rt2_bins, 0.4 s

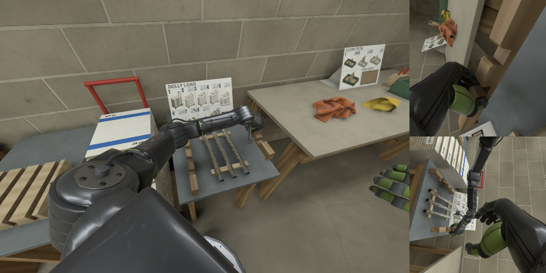R 384 -165 385, 64 45 -63, -45 88 18, 57, tips 15 11 124, 21 83 125, 3 82 126, -12 82 122, -28 84 110. L 681 201 123, 39 39 -83, -71 70 0, 24, tips 18 -27 124, 21 -67 125, 4 -64 125, -12 -62 122, -27 -62 109. Base. Head 39 46. Camera 85 50 634, 54 44 -72, 63 -78 0

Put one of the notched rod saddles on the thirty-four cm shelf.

0 128 128 128 128 128 128 104 128 128 128 128 128 128 128 128 128 128 128 128 128 128 128 124 131 130 128 128 130 232 127 128 129 128 128 128 128 128 128 128 128 128 128 128 128 128 128 128 128 128
